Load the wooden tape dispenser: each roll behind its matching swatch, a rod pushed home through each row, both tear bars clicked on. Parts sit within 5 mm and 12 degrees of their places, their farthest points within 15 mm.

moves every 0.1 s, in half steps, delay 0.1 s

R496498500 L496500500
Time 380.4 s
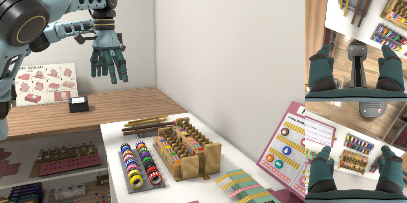C518 R464538428500600500438500578112t519434631i519566631m481566631r481434631e437494357 L449554512500600500562500422112t519566631i519434631m481434631r481566631e373512513

R496492500 L496494500
R496480500e502482504 L496480500e502484498
R496464500e502464504 L496464500e502468498
R496456502e502454502 L496454500e502456500
R496462500e502458502 L496460500e502462500
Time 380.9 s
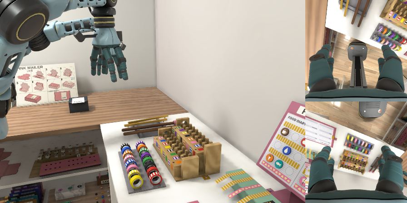C518 R464535428500600500438500578112t519434631i519566631m481566631r481434631e437492357 L449552512500600500562500422112t519566631i519434631m481434631r481566631e373510512

R496476500e502474502
R498488500
hold
hold
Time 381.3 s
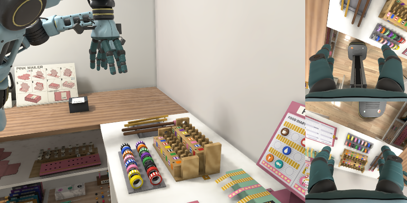C518 R464531428500600500438500578112t519434631i519566631m481566631r481434631e437487357 L449547512500600500562500422112t519566631i519434631m481434631r481566631e373505513

hold
hold
B501499499
B506495497
B515487493
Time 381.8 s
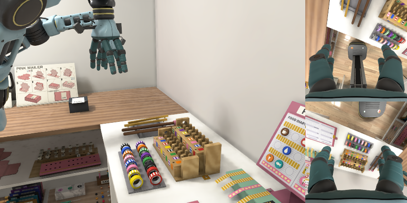C518 R464530428500600500438500578112t519434631i519566631m481566631r481434631e437487357 L449547512500600500562500422112t519566631i519434631m481434631r481566631e373505513

L502502500 B524478488
B532469484
B539463481
B545458478
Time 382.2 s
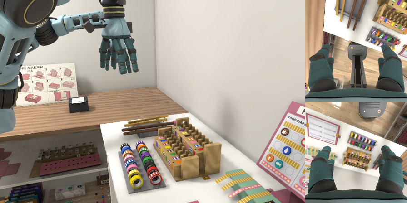C518 R475530425500600500440500580112t519434631i519566631m481566631r481434631e447487354 L463547509500600500560500420112t519566631i519434631m481434631r481566631e388505511

B548455476
B550453475
B549454476
B547456476
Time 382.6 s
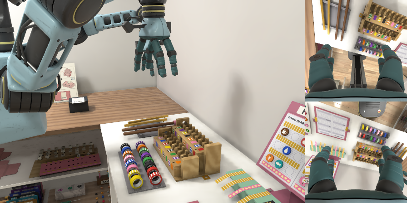C518 R503530413500600500446500584112t519434631i519566631m481566631r481434631e469487344 L496547498500600500554500416112t519566631i519434631m481434631r481566631e421505505

B542460478
B537465481
B530472486
B522480490
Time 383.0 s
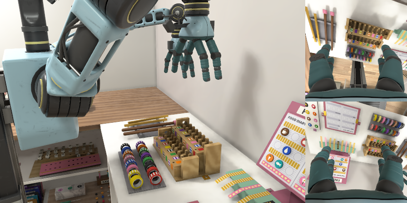C518 R527531400500600500451499587112t519434631i519566631m481566631r481434631e488487334 L526547485499600500549500413112t519566631i519434631m481434631r481566631e450505498

B512489494
hold
hold
hold
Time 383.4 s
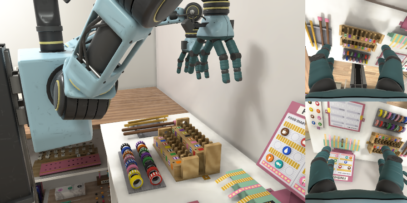C518 R535531396500600500453500588112t519434631i519566631m481566631r481434631e495487331 L535547481499600500547500412112t519566631i519434631m481434631r481566631e460505496

hold
hold
hold
hold
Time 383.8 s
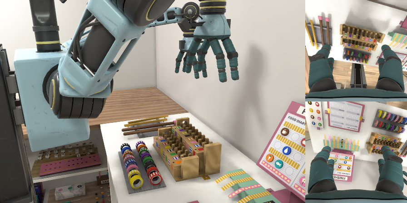C518 R534530396500600500453500588112t519434631i519566631m481566631r481434631e495487331 L534547481500600500547500412112t519566631i519434631m481434631r481566631e460505495

hold
hold
hold
hold
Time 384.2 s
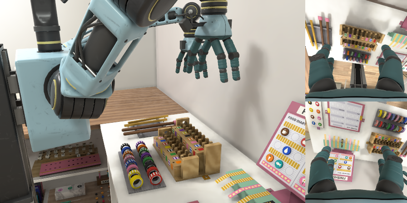C518 R534530396500600500453500588112t519434631i519566631m481566631r481434631e495487331 L534547481500600500547500412112t519566631i519434631m481434631r481566631e460505495

hold
L498504496496498500500
L502514482488496497500
L505530460476490496500
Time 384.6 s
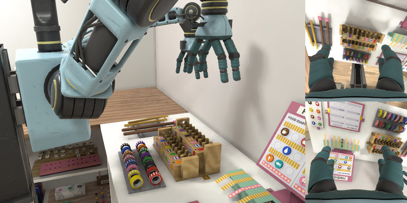C518 R534530396500600500453500588112t519434631i519566631m481566631r481434631e495487331 L535547481500600500547500412112t519566631i519434631m481434631r481566631e460505495

L512546433458482494500
L517558401440472495500e506542529
L519560371420458499500e505554537
L517552347401442507500e502566544
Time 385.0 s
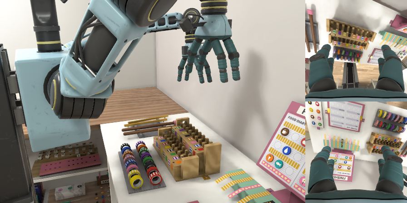C518 R534530396500600500453500588112t519434631i519566631m481566631r481434631e495487331 L537553472503598482553484417112t519566631i519434631m481434631r481566631e461509498

L517530333384426520500e495580552
L516502335368410539500e491596557
L521472355354396563500e485608559
L528448392341386590500e470618564
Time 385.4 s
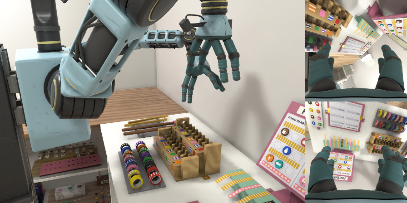C518 R534530396500600500453500588112t519434631i519566631m481566631r481434631e495487331 L540559446512575435578453460112t519566631i519434631m481434631r481566631e461520505

L539440441333382616500e461624561
L549442488330386630500e455626552
L552456525336396630500
L544478548348404625500
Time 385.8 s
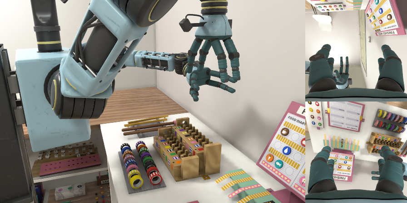C518 R534530396500600500453500588112t519434631i519566631m481566631r481434631e495487331 L547550431540516410591504541112t519566631i519434631m481434631r481566631e456537514

L529514563362410626500
L500556568376418630500e445618507
L466596565390428637500e440612501
L427626556405440640500e434606498
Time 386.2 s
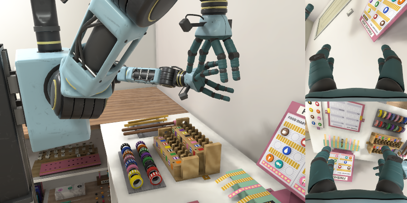C518 R534530396500600500453500588112t519434631i519566631m481566631r481434631e495487331 L554548439579495439534586537112t519566631i519434631m481434631r481566631e448555518

L386640536420452639500e430596496
L350644519434462637500e428584494
L321632504448472630500e430572492
L304616497463482623500e432562492
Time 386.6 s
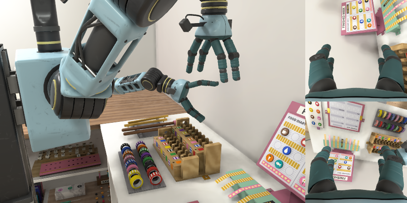C518 R534530396500600500453500588112t519434631i519566631m481566631r481434631e495487331 L541569447584534458459591491112t519566631i519434631m481434631r481566631e438570518

L296594494474490612500e437552490
L298574496485496601500e443544491
L311554500492502586500e449534489
L331540505500504572500e457528492
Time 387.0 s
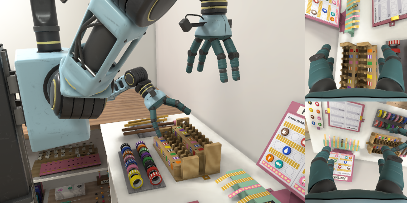C518 R534530396500600500453500588112t519434631i519566631m481566631r481434631e495487331 L510586447555570454416547472112t519566631i519434631m481434631r481566631e427579517

L359526508503506558500e464520493
L391516508504506545500e474516494
L425510507503506530500e484510495
L455504504502504518500
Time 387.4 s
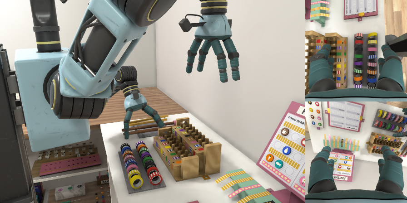C518 R534530396500600500453500588112t519434631i519566631m481566631r481434631e495487331 L486592448528584453405516473112t519566631i519434631m481434631r481566631e420583516

L478502502
hold
hold
hold
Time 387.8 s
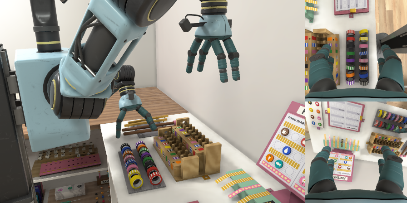C518 R534530396500600500453500588112t519434631i519566631m481566631r481434631e495487331 L481593448520586453404509475112t519566631i519434631m481434631r481566631e419584515

hold
hold
hold
L496498500
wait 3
L497506484500498502500t500498500i500502500m500502500r500498500
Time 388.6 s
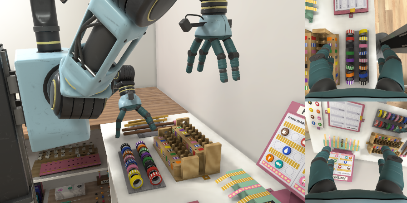C518 R534530396500600500453500588112t519434631i519566631m481566631r481434631e495487331 L480593448520586453404509475112t519566631i519434631m481434631r481566631e419584515

L499512466500496502500t500488500i500512500m500512500r500488500
L502524436500492504500t500488500
L506532410497488506500t500489500i500511500m500511500r500489500
L506542388497486506500t500489500i500511500m500511500r500489500
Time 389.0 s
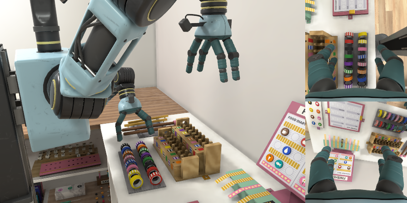C518 R534530396500600500453500588112t519434631i519566631m481566631r481434631e495487331 L481595442520587454404507473095t519555631i519444631m481444631r481556631e421585513

L507548378497484508500t500489500i500511500m500511500r500489500
L504558384497484508500t500489500i500511500m500511500r500489500
L503564400497482508500t500489500i500511500m500511500r500489500
L502564430497486506500t500489500i500511500m500511500r500489500
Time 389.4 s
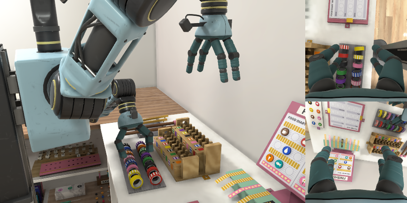C518 R534530396500600500453500588112t519434631i519566631m481566631r481434631e495487331 L482603424519587455407502465071t519543631i519455631m481455631r481545631e428591502

L500556460498488504500t500494500i500511500m500511500r500489500
L497538484t500495500i500504500m500504500r500496500
Lt500497500i500505500m500505500r500495500
Lt500496499i500504499m500504499r500496499
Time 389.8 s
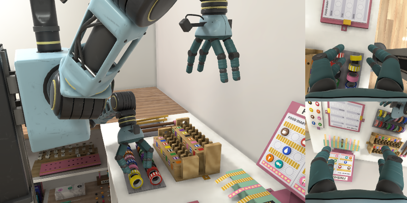C518 R534530396500600500453500588112t519434631i519566631m481566631r481434631e495487331 L483611417520587455409500459053t519534631i519465632m481465632r481535632e427594496

L498502500t500491498i500514497m500514497r500486497
Lt500497499i500504499m500504499r500496499
Lt500502500i500499500m500499500r500501500
L498502500
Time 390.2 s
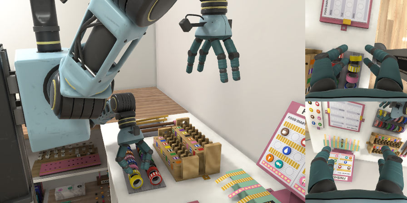C518 R534530396500600500453500588112t519434631i519566631m481566631r481434631e495487331 L483612417520587455409500459039t519528630i519473630m481473630r481527630e427594496

L498512502t500503501r500504501
L498528502498500500500
L500542502
L500552502
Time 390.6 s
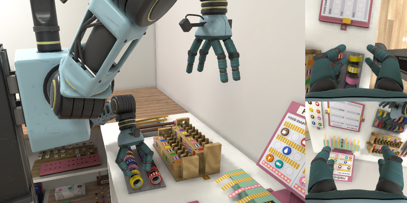C518 R534530396500600500453500588112t519434631i519566631m481566631r481434631e495487331 L483614417520587455409500459047t519532631i519469631m481469631r481531631e426595496

L500550502
L498540502t500495500i500505500m500505500r500495500
L498526500500500498500
L498516500t500495500r500495500
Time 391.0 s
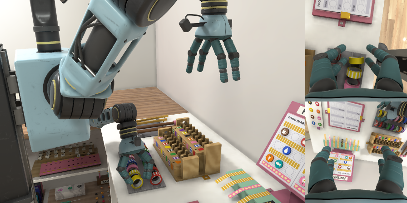C518 R534530396500600500453500588112t519434631i519566631m481566631r481434631e495487331 L483622417520587454409499459043t519530631i519470631m481470631r481530631e423595497

Lt500495500i500505500m500505500r500495500
Lt500498500i500502500m500502500r500497500
Lt500498499i500504499m500504499r500494499
Lt500499499m500504499
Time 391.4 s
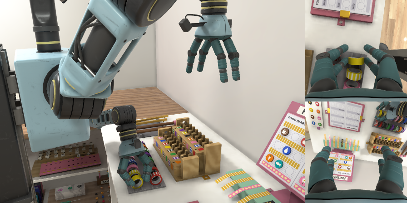C518 R534530396500600500453500588112t519434631i519566631m481566631r481434631e495487331 L483623417521586454409500459034t519525631i519475631m481473631r481528631e422596497

hold
Li500501500r500495499
L498498500
L498484502
L498464502
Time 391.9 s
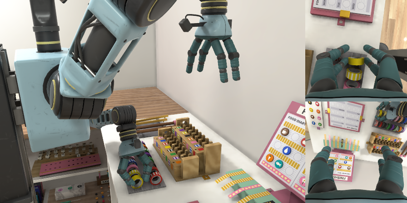C518 R534530396500600500453500588112t519434631i519566631m481566631r481434631e495487331 L483623417521587454409500459031t519524630i519477630m481473631r481527631e422596497

L503434510
L512412521500502496500
L530414549503504488500
L548428576508508481500
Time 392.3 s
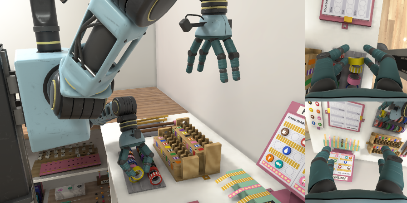C518 R534530396500600500453500588112t519434631i519566631m481566631r481434631e495487331 L484613419521586454409501459031t519524630i519477630m481473631r481527631e424595497

L562448598510508475500
L569458610511510471500
L570466613511510471500
L572470617511510471500
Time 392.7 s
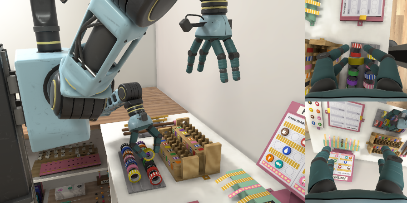C518 R534530396500600500453500588112t519434631i519566631m481566631r481434631e495487331 L494605434530585457408515464031t519524630i519477630m481473631r481527631e427590504

L574476617510508473500
L574482617510508473500
L570490613510506475500
L565494604508506477500
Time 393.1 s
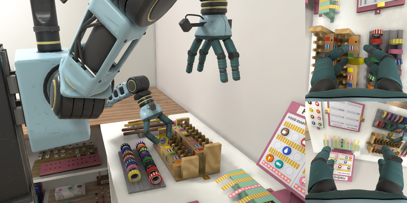C518 R534530396500600500453500588112t519434631i519566631m481566631r481434631e495487331 L506601452540582460409530470031t519524630i519477630m481473631r481527631e425584513

L553498585508504481500
L539498564505504486500
L523498538
L510498519
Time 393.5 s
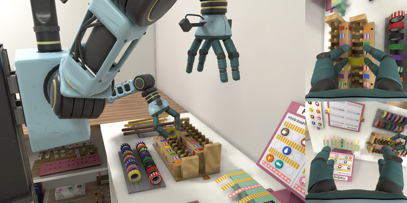C518 R534530396500600500453500588112t519434631i519566631m481566631r481434631e495487331 L515601465547579461412539474031t519524630i519477630m481473631r481527631e423581517

hold
hold
hold
L498516502
L498532502502498498500
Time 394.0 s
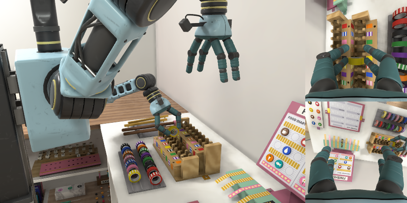C518 R534530396500600500453500588112t519434631i519566631m481566631r481434631e495487331 L516601467548579462412540474031t519524630i519477630m481473631r481527631e423581517

L498548502
L498554502
L498550500
L498540500
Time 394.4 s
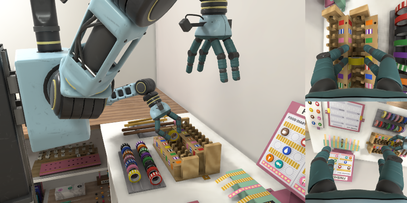C518 R534530396500600500453500588112t519434631i519566631m481566631r481434631e495487331 L516607467548579463413541474031t519524630i519477630m481473631r481527631e421582516

L498526500t500502500i500498500m500502499r500497499
L498516500t500504501i500495501m500499500r500501500
Lt500506501i500493501m500497500r500503500
hold
